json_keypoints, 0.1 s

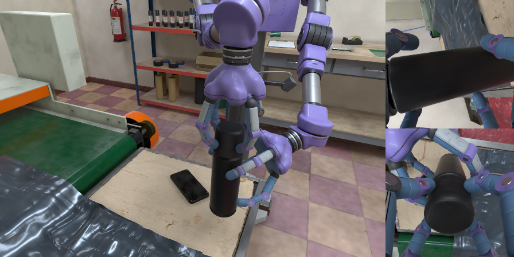R 766 -193 318, 0 0 -100, 47 -88 0, 65, tips 0 -43 177, 43 0 177, 1 42 177, -43 0 177. L 764 -186 202, 32 -88 -34, -75 -1 -67, 127, tips 0 73 179, 73 0 179, 0 -73 179, -73 0 179. Camera 1264 -282 619, -87 0 -49, 0 100 1
{"right": {"points": [765.5, -192.8, 438.5, 745.6, -155.3, 318.5, 785.6, -230.3, 318.5], "thumb": [0.0, -42.8, 177.3], "index": [42.7, -0.1, 177.0], "middle": [0.6, 41.8, 176.8], "ring": [-42.6, -0.3, 177.0]}, "left": {"points": [725.5, -80.0, 243.0, 709.3, -187.0, 153.2, 818.6, -185.1, 250.8], "thumb": [0.0, 73.3, 178.8], "index": [72.9, 0.0, 179.3], "middle": [0.0, -72.9, 179.3], "ring": [-72.9, 0.0, 179.3]}}

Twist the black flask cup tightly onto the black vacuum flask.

{"right": {"points": [765.6, -192.8, 440.5, 745.4, -164.1, 320.5, 785.8, -221.5, 320.5], "thumb": [0.0, -14.3, 163.7], "index": [2.5, -3.8, 155.0], "middle": [-2.1, 2.7, 156.7], "ring": [-1.8, 2.1, 155.0]}, "left": {"points": [725.1, -80.0, 243.1, 709.6, -186.5, 153.4, 817.6, -185.1, 249.7], "thumb": [0.0, 74.3, 178.8], "index": [71.9, 0.0, 179.3], "middle": [0.0, -71.9, 179.3], "ring": [-71.9, 0.0, 179.3]}}
